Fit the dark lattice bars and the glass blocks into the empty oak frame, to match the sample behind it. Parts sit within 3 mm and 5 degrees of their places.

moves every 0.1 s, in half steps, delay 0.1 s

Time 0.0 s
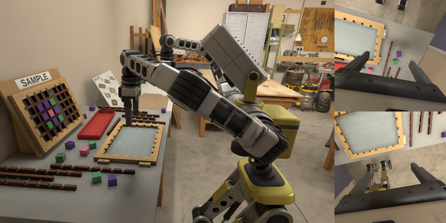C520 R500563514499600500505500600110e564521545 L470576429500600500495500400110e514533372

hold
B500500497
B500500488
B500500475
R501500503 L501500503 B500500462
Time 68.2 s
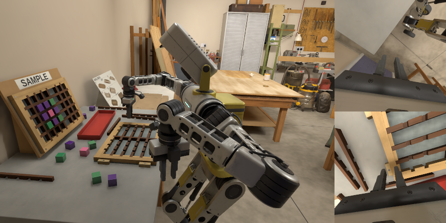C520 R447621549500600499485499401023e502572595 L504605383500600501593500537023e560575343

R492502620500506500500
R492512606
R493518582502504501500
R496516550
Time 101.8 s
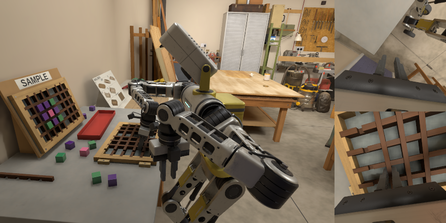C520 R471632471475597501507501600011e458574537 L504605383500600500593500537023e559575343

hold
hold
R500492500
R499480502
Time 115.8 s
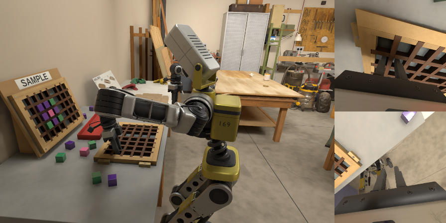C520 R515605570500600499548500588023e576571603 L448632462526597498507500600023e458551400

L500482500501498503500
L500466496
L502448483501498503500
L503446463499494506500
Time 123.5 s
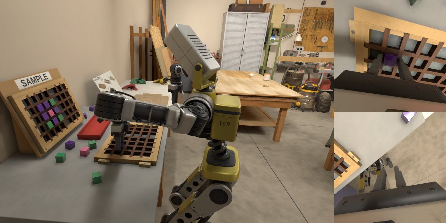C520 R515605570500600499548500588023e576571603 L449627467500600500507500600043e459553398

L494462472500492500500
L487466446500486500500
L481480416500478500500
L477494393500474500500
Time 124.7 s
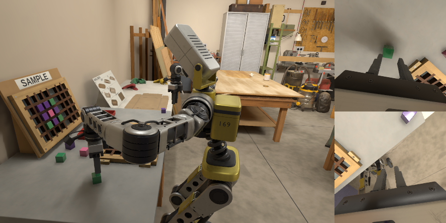C520 R515605570500600499548500588023e576571602 L437623414500600501462499592043e486564361

L497504492
L499502497499500502500
hold
hold
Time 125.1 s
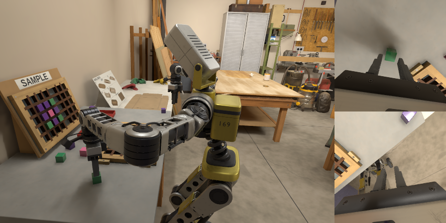C520 R515605570500600499548500588023e576571603 L437624413500600500461500592043e487564361

L499510502
L501520503
L502528501
L500526500
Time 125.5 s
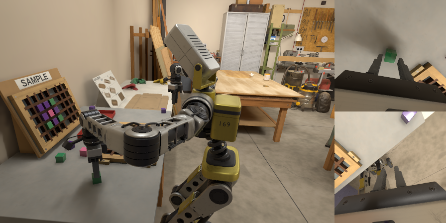C520 R515605570500600499548500588023e576571603 L437626414500600500461500592043e487565361

L500518500
L500510500
hold
hold
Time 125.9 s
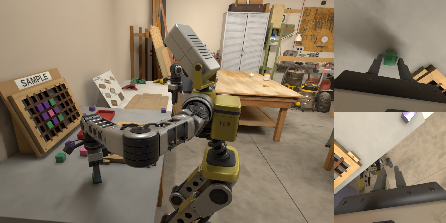C520 R515605570500600499548500588023e576571603 L437630414500600500461500592043e486566361

L499500502500500500460
L499500502500500500460
L500500500500500500490
L500500500500500500490
L500500500500500500490
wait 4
L500484500
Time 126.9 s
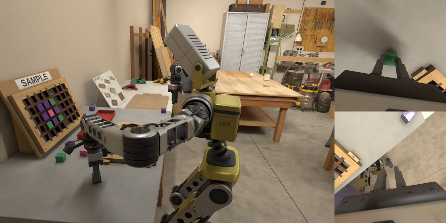C520 R515605570500600499548500588023e576571603 L437630414500600500461500592031e486566361

L502464501
L506438510500502500500e501480503
L517426524500506500500
L533446553500514500500
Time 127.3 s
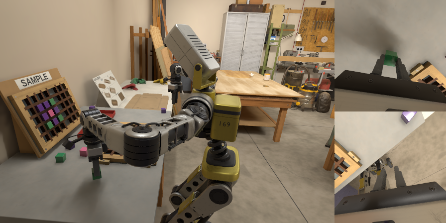C520 R515605570500600499548500588023e576571603 L438623414500600500462500592031e487564361

L550476578500520500500
L563494596500524500500
L569498606500526500500e453460548
L572500609501528498500e445454562
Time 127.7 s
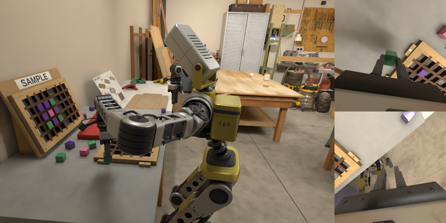C520 R515605570500600499548500588023e576571603 L447615429499600500474500597031e482559366

L572500609501528498500e442454576
L570502608503528499500e443460588
L566504602503526499500e447464594
L554518582503520499500
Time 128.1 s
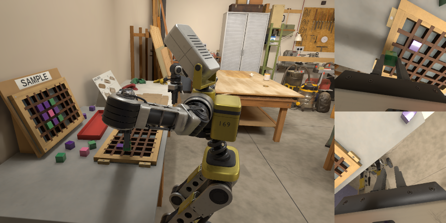C520 R515605570500600499548500588023e576572603 L462615452499600500495500600031e470549382

L538530558501514498500
L519532533501508498500
L506522514
L501514503502502501500
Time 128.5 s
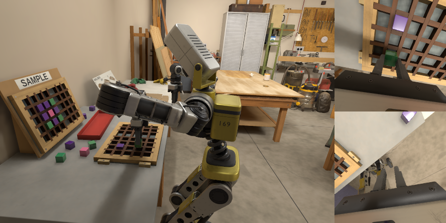C520 R515605570500600499548500588023e577571602 L471621465500600500506500600031e462547396

L500508500
L500506500
hold
hold
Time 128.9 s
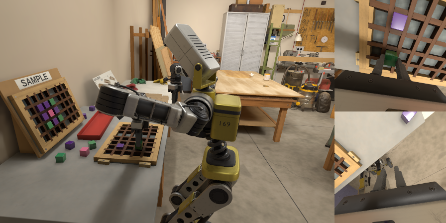C520 R515605570500600499548500588023e577571602 L471623466500600501507499600031e461548397

hold
L500502500
L500506500
L500510500498500499500
L501512498
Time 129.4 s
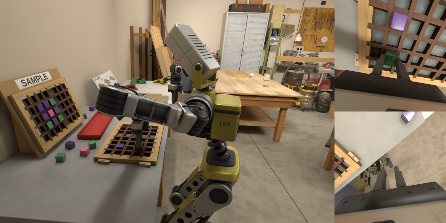C520 R515605570500600499548500588023e577571602 L471624466500600501507499600031e461548397

L501512498
L500510500
L500510500
L500510500
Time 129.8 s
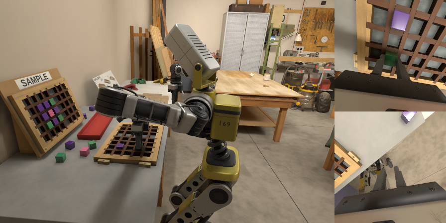C520 R515605570500600499548500588023e577571602 L471626466500600500507500600031e460549398

L500510500
L500510500
L500508500
hold
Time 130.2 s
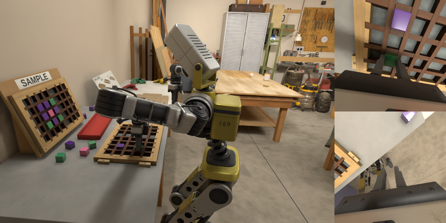C520 R515605570500600499548500588023e577571602 L471628466500600500507500600031e460550398

hold
L500500500
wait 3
L500500500500500500512
hold
hold
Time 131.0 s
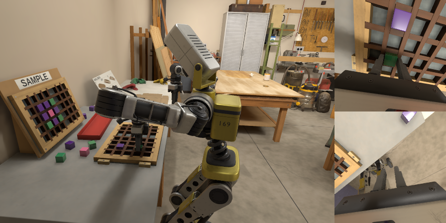C520 R515605570500600499548500588023e577571602 L471628466500600500507500600043e460550398

hold
L500494500
L497480501
L485468499
L462464496
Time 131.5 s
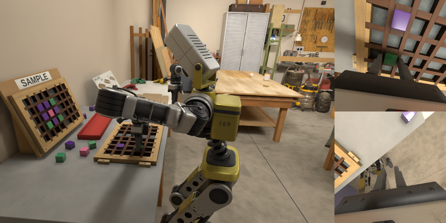C520 R515605570500600499548500588023e577571602 L471627466500600500507500600043e460550398

L432470492
L400484489
L379496486500502500500
L369500484e494514503
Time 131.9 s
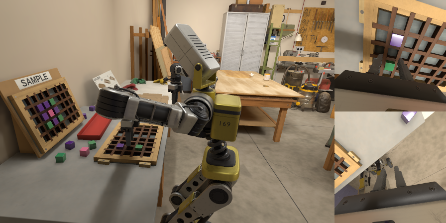C520 R515605570500600499548500588023e577571602 L454621464500600500507500600043e461551394

L366500484e490510515
L366502484e483514527
L372506485499502502500e480520535
L385512487e480522539
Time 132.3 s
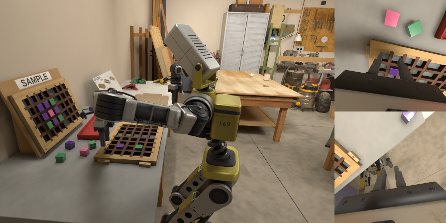C520 R515605570500600499548500588023e577571602 L426621460501600500508500600043e458554398

L410516491e482520538
L444512496e488514528
L474506498e495504513
L491504500
